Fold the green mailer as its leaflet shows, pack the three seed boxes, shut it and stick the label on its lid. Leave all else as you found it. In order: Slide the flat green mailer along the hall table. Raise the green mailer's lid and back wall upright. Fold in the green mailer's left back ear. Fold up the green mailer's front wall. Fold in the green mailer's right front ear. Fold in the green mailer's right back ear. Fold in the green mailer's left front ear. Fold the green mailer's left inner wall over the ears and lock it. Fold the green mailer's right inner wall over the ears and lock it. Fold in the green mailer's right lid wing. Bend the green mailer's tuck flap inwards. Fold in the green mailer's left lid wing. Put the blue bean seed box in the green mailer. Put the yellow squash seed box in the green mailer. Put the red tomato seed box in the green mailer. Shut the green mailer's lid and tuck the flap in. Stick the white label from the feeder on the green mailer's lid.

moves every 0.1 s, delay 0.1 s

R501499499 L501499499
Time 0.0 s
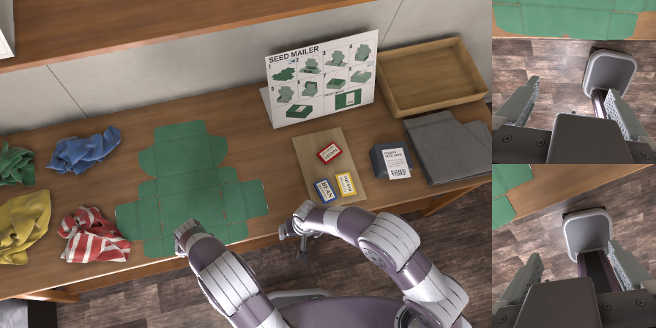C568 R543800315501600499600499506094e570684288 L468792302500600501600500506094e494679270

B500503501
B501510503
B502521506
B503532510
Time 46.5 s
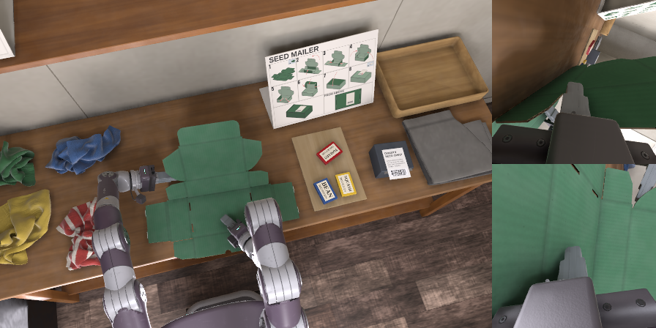C568 R483841339442549565467413536000e513746315 L443823374593530521525406523000e408772305

L521485466499523503500
L525496467500523506500
L524506469500520509500
L521516472501516514500
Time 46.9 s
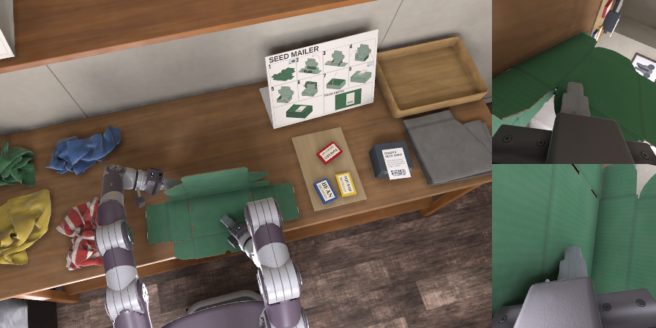C568 R483842338442549565466413536000e513746315 L452818360593536492537408513000e412765306

L517522476503514518500
L515526482504513519500
L511526488505512518500
L508521490504510514500
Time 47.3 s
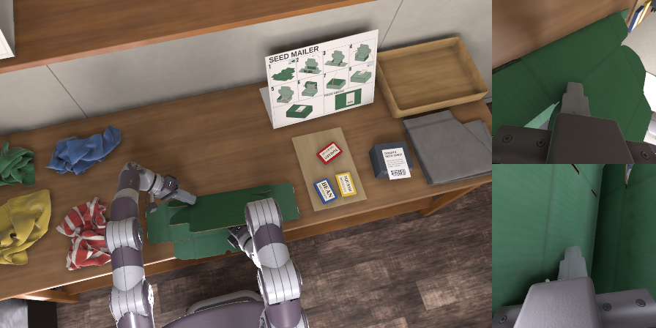C568 R483842338442549565466413536000e513746315 L458827351578558477560420500000e421758307

L506515490503508510500
L505514491503506507500
L504515491502505506500
L503516490502505506500
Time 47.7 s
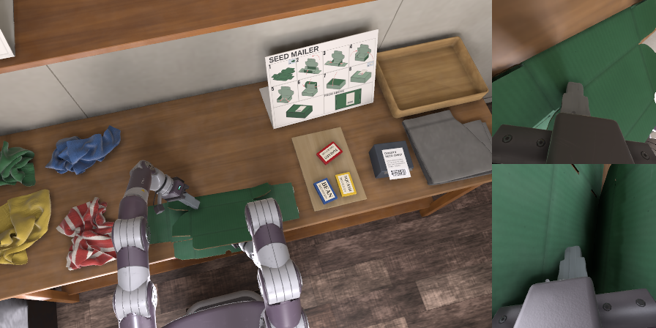C568 R483842338442549565466413536000e513746315 L460831349566570473570429488000e426755307

L503517490501505505500
L502516491500503504500
L502516492
hold
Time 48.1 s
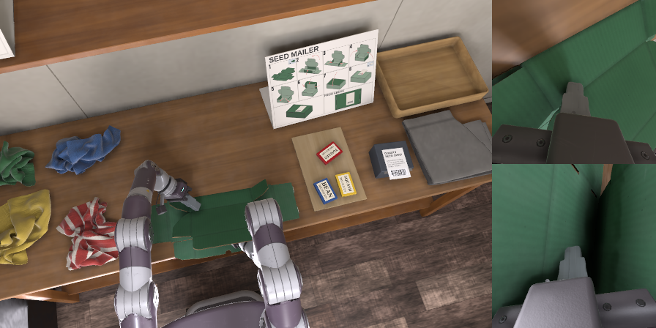C568 R483842338442549565467413536000e513746316 L460833347562574472572433484000e429753307

L502512494
L501506497499498498500
L501499501497495495500
L498493505496492492500
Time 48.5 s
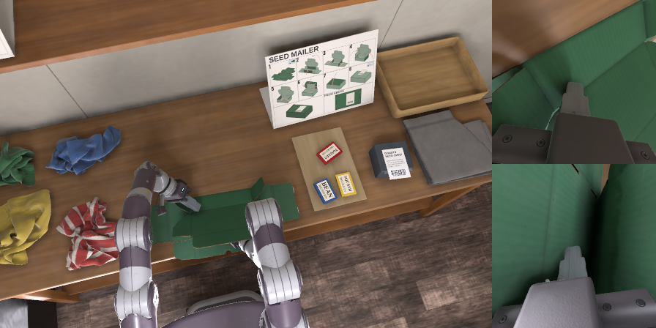C568 R483842338442549565467413536000e513746316 L460834347563572472571431486000e428754307

L496488508496491490500
L494482509497490488500
L492477509496489486500
L491473511496489484500
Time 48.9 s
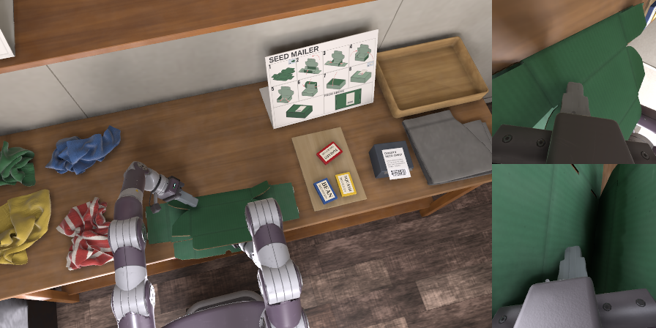C568 R483842338442549565466413536000e513746315 L458827351577559477561421499000e423757307

L490473515496489482500
L487475521497488483500
L486479526497487485500
L485489529499483489500
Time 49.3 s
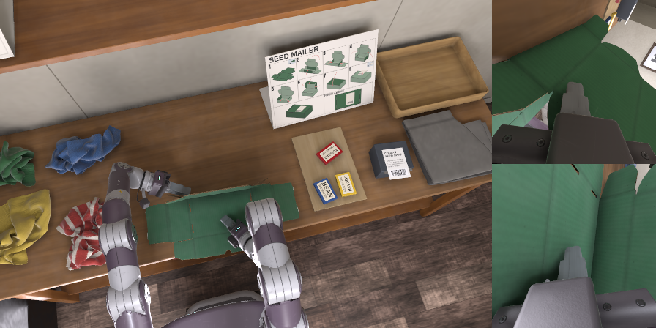C568 R483842338442550565466413536000e513746315 L454817358591539488540409512000e416761306

L485500530500480493500
L487508529500480496500
L490510527501483497500
L494507518501489498500
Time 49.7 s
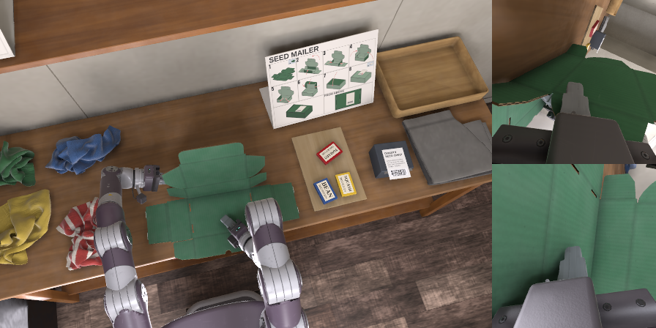C568 R483842338442550565466413536000e513746315 L448817368595530509528406520000e411767306

hold
hold
hold
R500504497 L500497500
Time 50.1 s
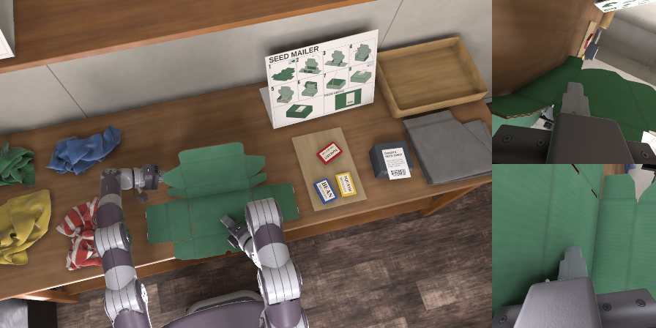C568 R483842338442550565466413536000e513746315 L447819373594528517524406522000e410769306

R500497497e498494503 L500491500e500493500
R500488497e498485503 L500483499e500485500
R500478498e499476501 L500475498e500478500
R501474498e500473498 L500473498e500476500
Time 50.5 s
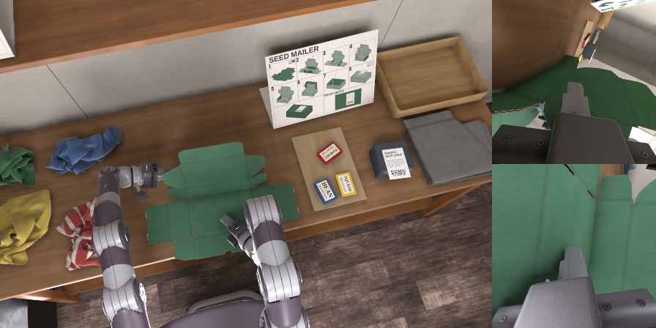C568 R483839338442551564466414538000e513743316 L447815374594528518524406522000e410765306

R501473499e501472499 L500472499e500477500
R500478499e500478500 L501479499e500482500
R500481499e499481501 L501481499e500484500
R500484500e500485501 L500484499e500487501
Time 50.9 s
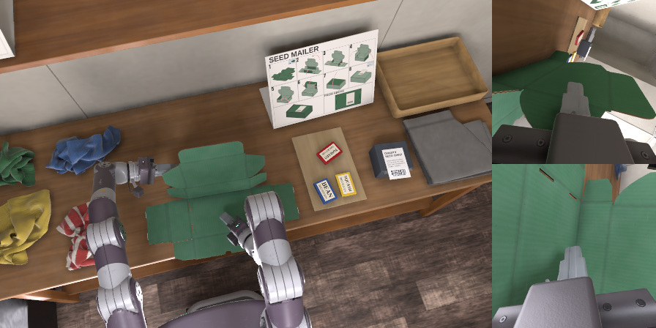C568 R483828338442552563465414538000e513732315 L447804373594529518524406522000e410755305

R500491500e500492503 L500490499e500493501
hold
hold
hold
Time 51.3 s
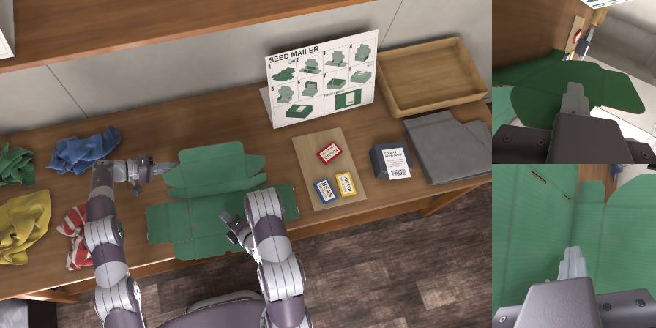C568 R483825338442552563465414538000e513728316 L447801373594529518524406522000e410751306

hold
R514503486503497504510 L482500492500500501500
R528507474507494509509 L465505486501499502500
R534508469509492511500 L464518487503498507500
